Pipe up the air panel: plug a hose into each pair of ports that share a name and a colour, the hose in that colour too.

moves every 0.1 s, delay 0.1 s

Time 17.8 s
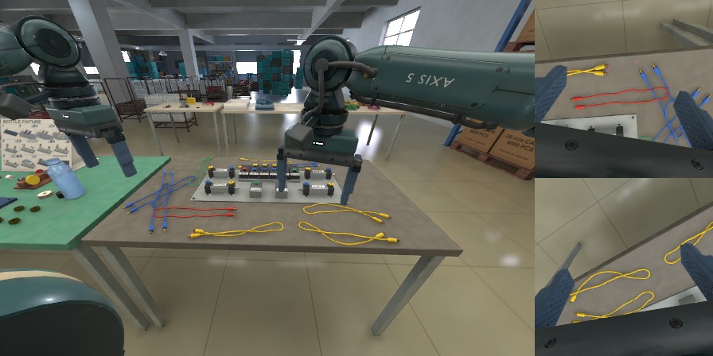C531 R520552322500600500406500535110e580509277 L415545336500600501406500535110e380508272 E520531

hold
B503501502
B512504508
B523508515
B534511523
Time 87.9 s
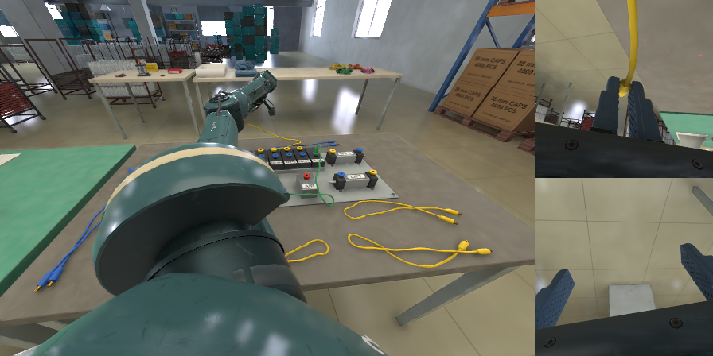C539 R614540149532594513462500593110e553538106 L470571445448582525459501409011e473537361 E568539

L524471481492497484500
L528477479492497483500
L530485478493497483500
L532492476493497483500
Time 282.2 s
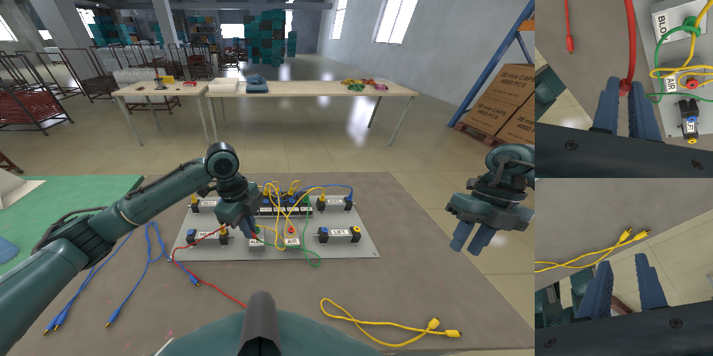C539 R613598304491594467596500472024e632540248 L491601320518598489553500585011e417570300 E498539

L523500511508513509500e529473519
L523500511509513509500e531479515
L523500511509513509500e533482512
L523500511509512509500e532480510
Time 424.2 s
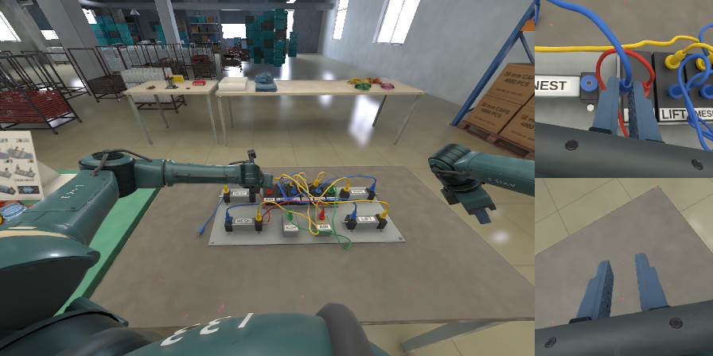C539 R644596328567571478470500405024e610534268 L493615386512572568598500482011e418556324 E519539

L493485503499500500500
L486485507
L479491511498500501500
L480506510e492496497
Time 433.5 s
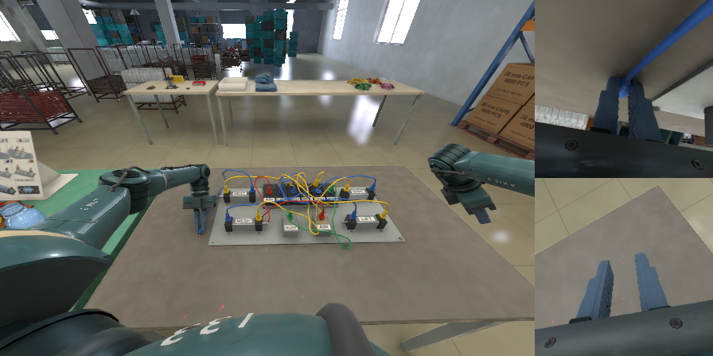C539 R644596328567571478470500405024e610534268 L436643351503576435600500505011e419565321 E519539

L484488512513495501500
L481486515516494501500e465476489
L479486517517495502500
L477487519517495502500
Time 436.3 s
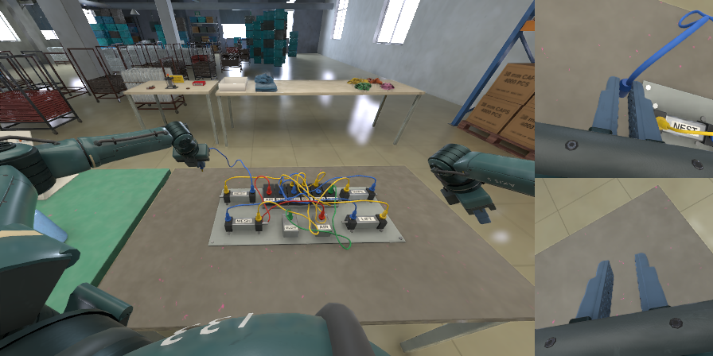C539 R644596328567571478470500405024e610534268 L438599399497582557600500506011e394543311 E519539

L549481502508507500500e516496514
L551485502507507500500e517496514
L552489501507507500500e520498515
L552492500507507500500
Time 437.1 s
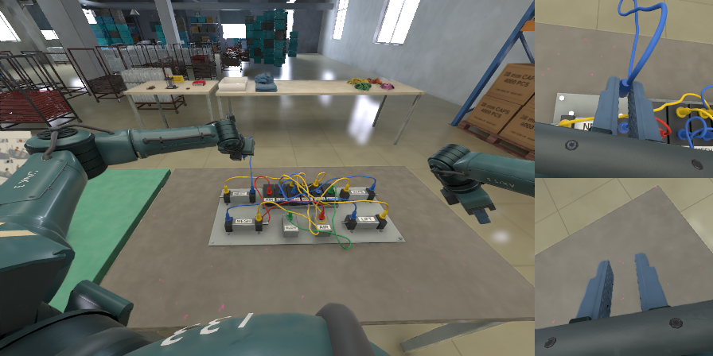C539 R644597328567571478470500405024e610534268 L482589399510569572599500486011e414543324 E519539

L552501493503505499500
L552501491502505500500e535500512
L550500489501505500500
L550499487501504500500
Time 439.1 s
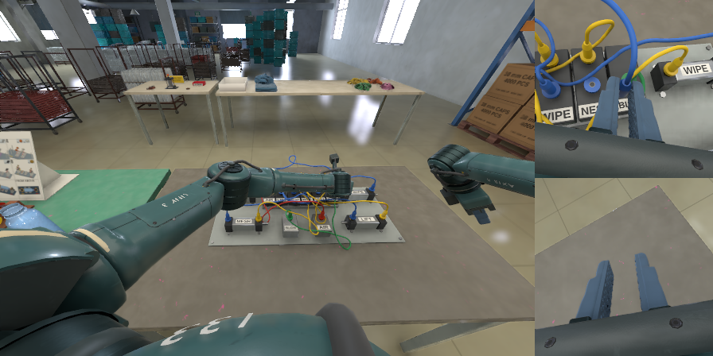C539 R644597328567571478470500405024e610534268 L561615382525566571595500467011e479560321 E519539

hold
hold
hold
hold
hold
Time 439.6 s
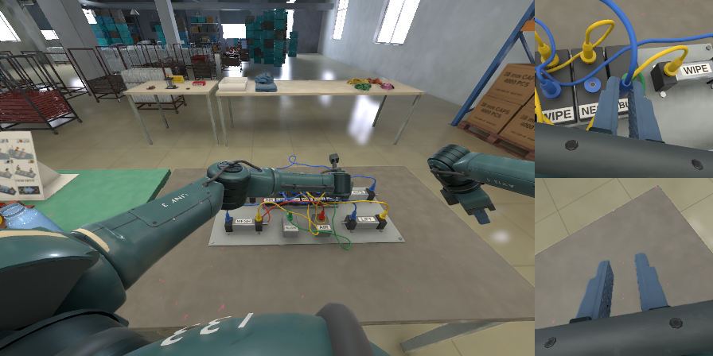C539 R644597328567571478470500405024e610534268 L561615382525566571595500467011e478560321 E519539

hold
L498491502
L495484506e494487507
L488485512e487488508
L483492516501500500500
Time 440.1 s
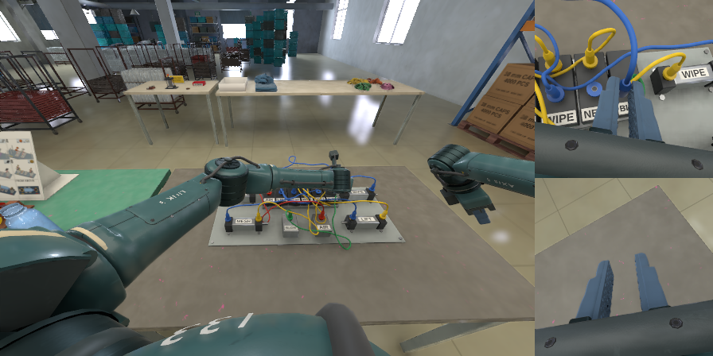C539 R644597328567571478470500405024e610534268 L560610384525565571594500467011e476556323 E519539

L485506515502500499500
L491520510
L496525504
L499522501
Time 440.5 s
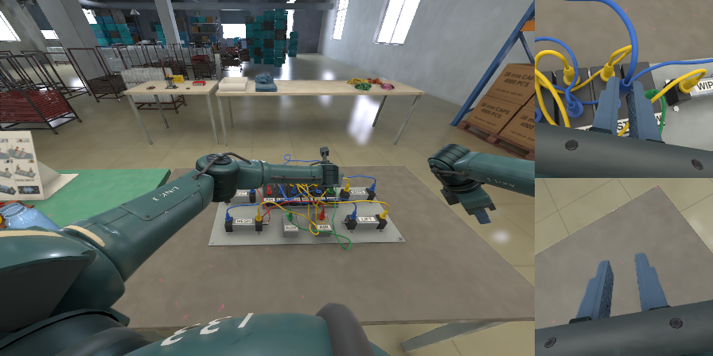C539 R644597328567571478470500405024e610534268 L554614390525564573595500467011e473560323 E519539

L500518500
L500513500
L500508500
L500505500
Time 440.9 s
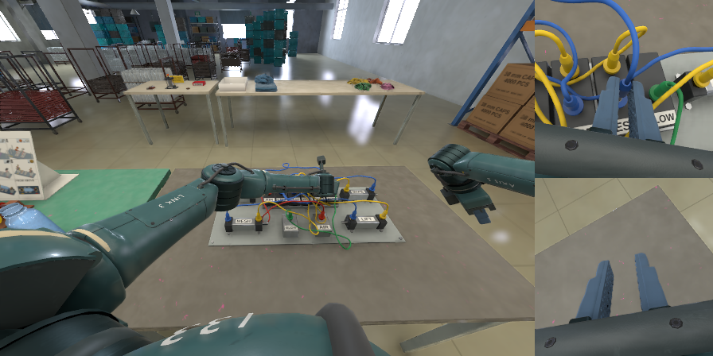C539 R644597328567571478470500405024e610534268 L554622390525564573595500467011e475563321 E519539

L500505500
L500506499
L500509499
L500512500
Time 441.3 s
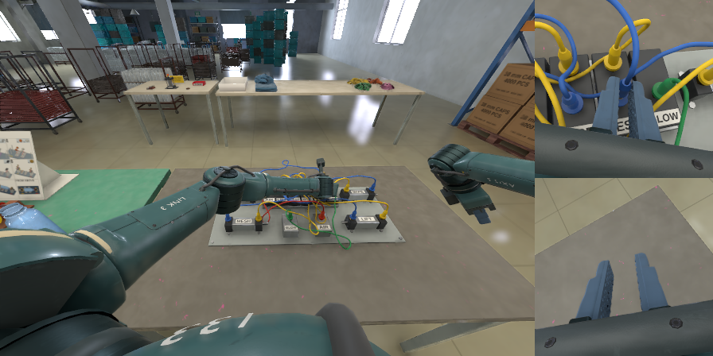C539 R644597328567571478470500405024e610534268 L554623390525564573595500467011e476564321 E519539

L500513501
L500512501
hold
hold
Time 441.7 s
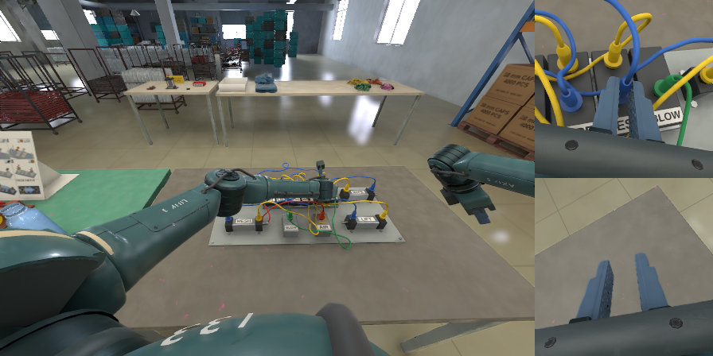C539 R644597328567571479470500405024e610534269 L554624390525563574595500467011e476565321 E519539

hold
hold
L500513501
L499518501
L499522501
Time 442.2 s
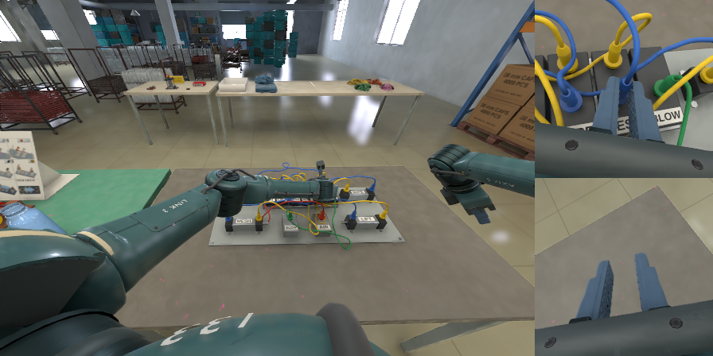C539 R645596328568571479470500405024e610534269 L555625391525562574595500467011e477566321 E519539

L499524500
L499525500495500501500
L499524500492500502500
L499524501490500503500
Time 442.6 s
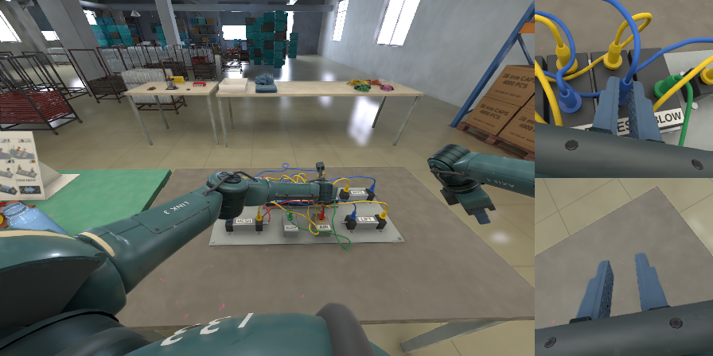C539 R645596328568571479470500405024e610534269 L555626391526562574595500467011e478566320 E519539

L500519501490500503500
L499512501496500501500
L499504499501501499500
L499500499502501499500
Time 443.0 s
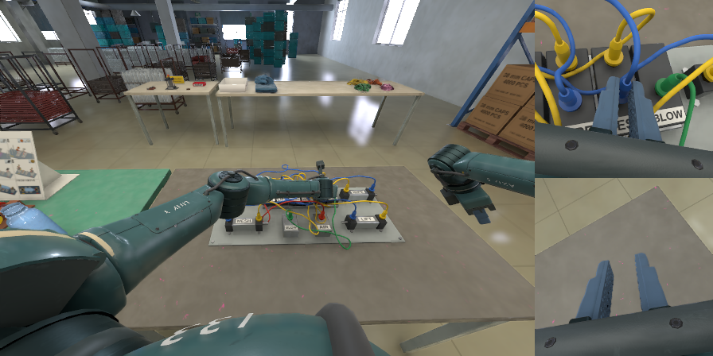C539 R644597328567571478470500405024e610534268 L554626390525564572594500467011e476566320 E519539

L499496500502500500500
hold
L500496500
hold
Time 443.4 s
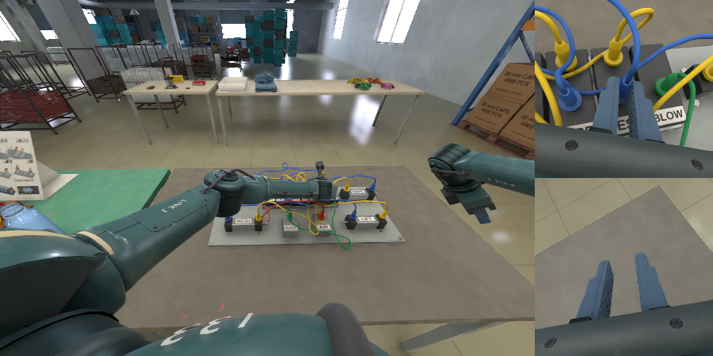C539 R644597328567571478470500405024e610534268 L554626389526564573594500467011e475566320 E519539

hold
hold
L499498500500500500500
L499500500500500500513
hold
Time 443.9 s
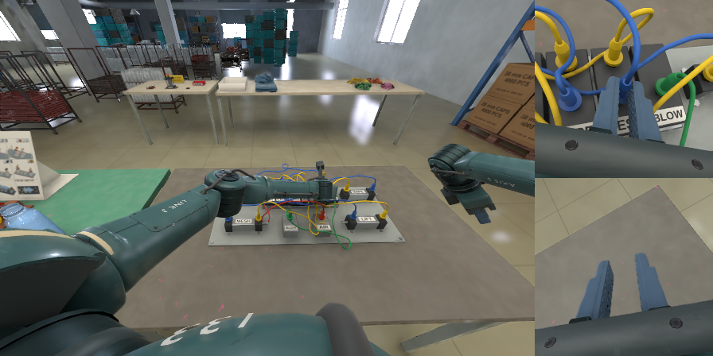C539 R644597328567571478470500405024e610534268 L554626390526564572594500467011e476566320 E519539

hold
L500503500
L500502500
L499497497
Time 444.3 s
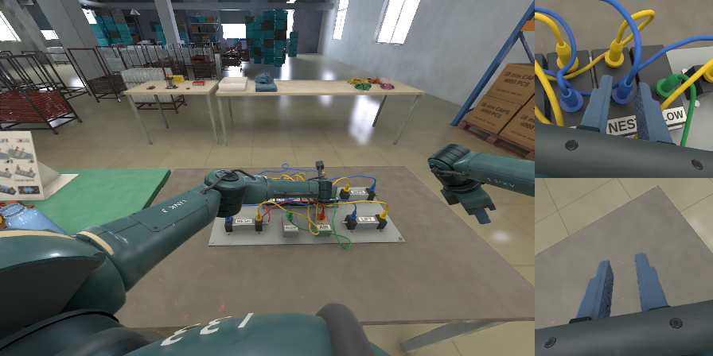C539 R644597328567571478470500405024e610534268 L554626390525564573594500467024e476566320 E519539

L498491494
L497484491e489488509
L496478490500500500497
L495469492501503500500
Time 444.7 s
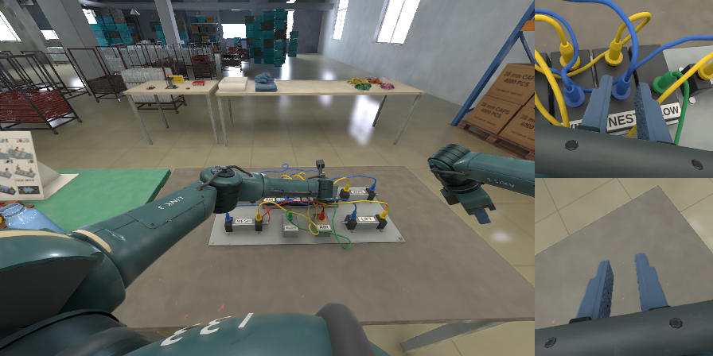C539 R644597328567571478470500405024e610534268 L553621387526564573594500467024e471561323 E519539

L493461495503506499540
L485457494505509498540
L477459489505510497540
L469466485505510497540
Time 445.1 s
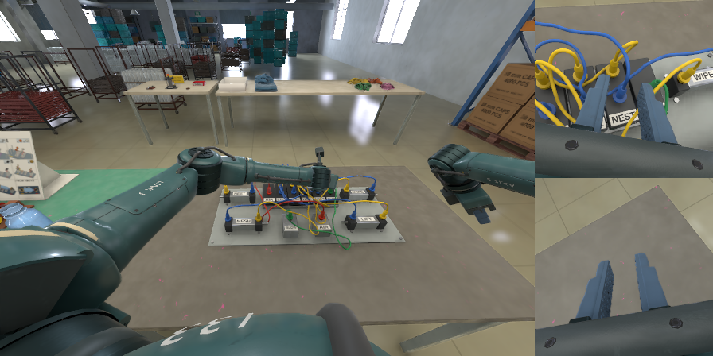C539 R644597328567571478470500405024e610534268 L548604384534559573591500458039e455553329 E519539

L463475482505510497540
L459484480505509497540
L457490480504509497540
L456495479504508497537
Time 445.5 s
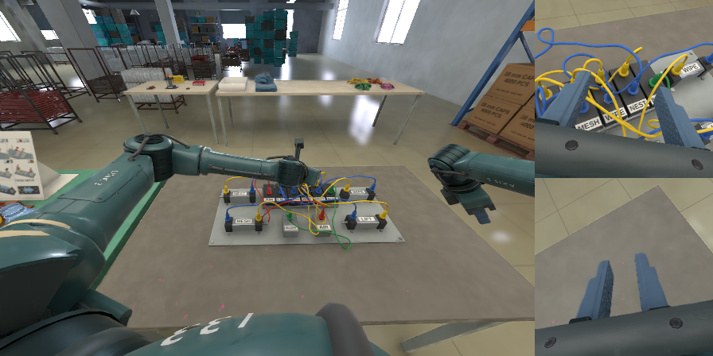C539 R644597328567571478470500405024e610534268 L531593375547551572584500445075e429549328 E519539

L455499479504508497500
L455501478503508497500
L455501478503508498500
L455501478503507498500
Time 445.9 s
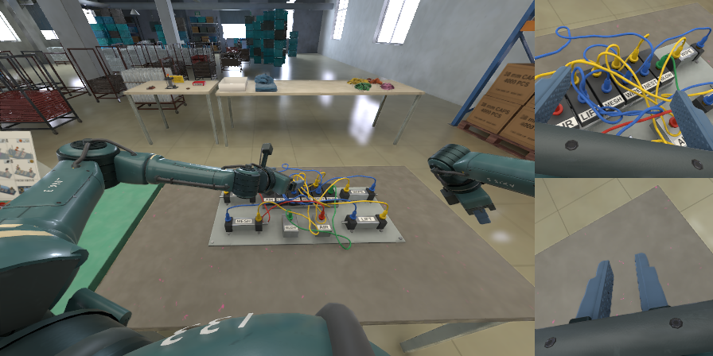C539 R644597328567571478470500405024e610534268 L512592366558545568576500436108e405549318 E519539

L456501479503507497500
L456502479503507496500
L455502478503507497500
L456501479503507497500
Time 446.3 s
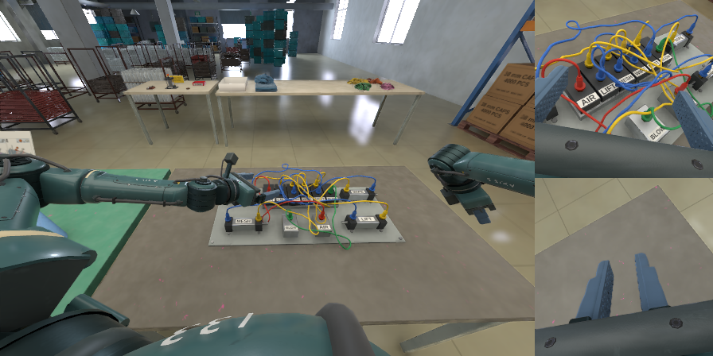C539 R644597328567571478470500405024e610534268 L492593357566539564569500428108e385548300 E519539

L459501481503507496500
L469502485502506497500
L479503490501504498500
L485502493501503499500
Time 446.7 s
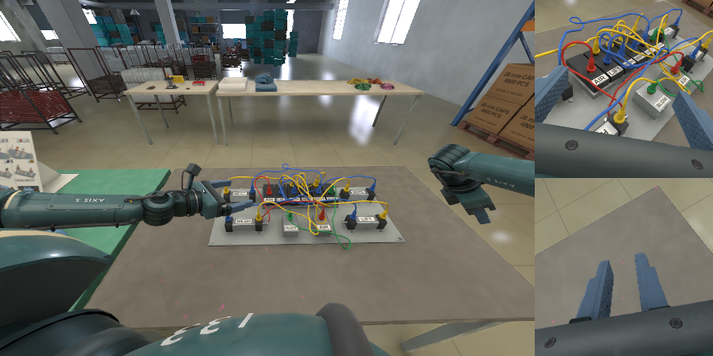C539 R644597328567571478470500405024e610534268 L476593349574534558562500422108e375543284 E519539

L486502494501503499500
L485502494502503498500
L485502493501503498500
L484502492501503498500
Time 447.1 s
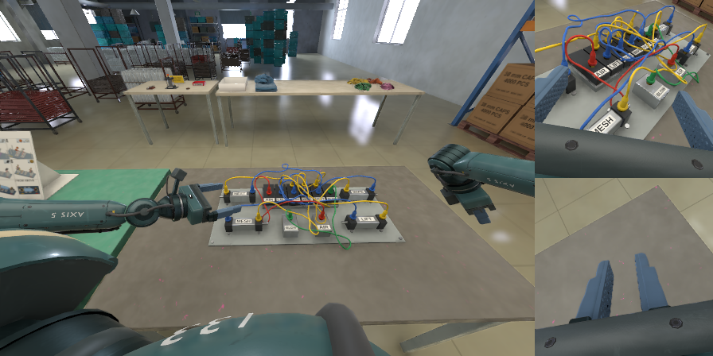C539 R644597328567571478470500405024e610534268 L470594346577531556559500419108e373540278 E519539

L483503491501503498500
L483504491501504498500
Re500500499 L483503491501505498500e499488494
L483504491501505498500e500488496
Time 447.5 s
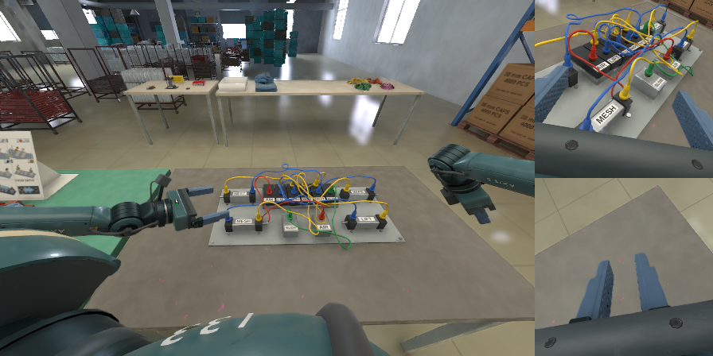C539 R644597328567571478470500405024e610534268 L462596343580528552555500416108e371536274 E519539

L481507490502505497500e500489498
L484506491502505497500e500493499
L492502496e500498499
L498501499
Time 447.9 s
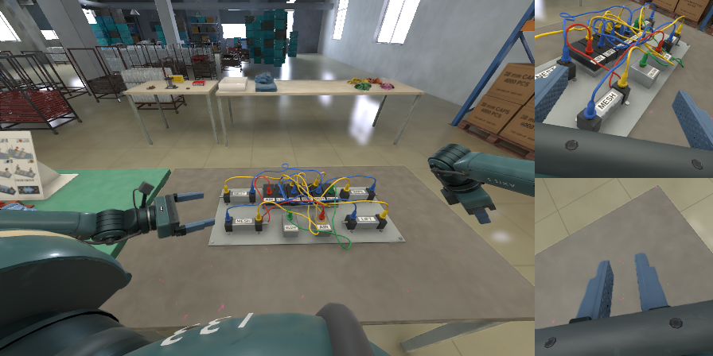C539 R644597328567571478470500405024e610534268 L455598339585524547548500413108e372533273 E519539

hold
hold
hold
hold
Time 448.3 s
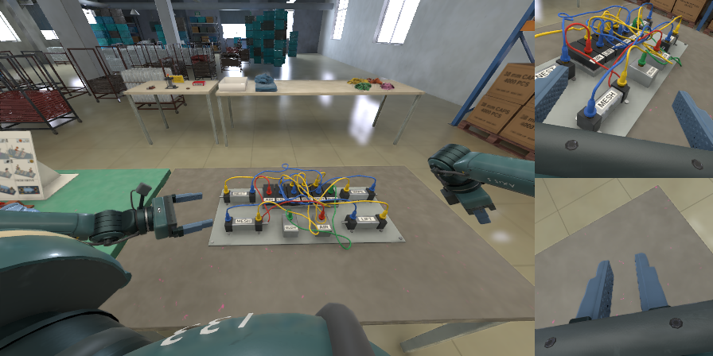C539 R644597328567571478470500405024e610534268 L455598339585524547548500413108e371533273 E519539

hold
hold
hold
hold
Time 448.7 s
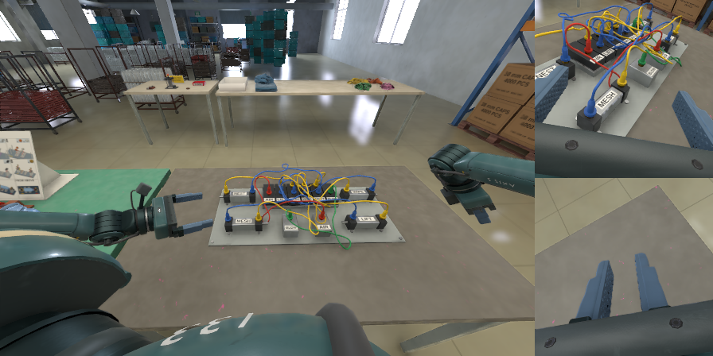C539 R644597328567571478470500405024e610534268 L455598339585524547548500413108e371533273 E519539

done
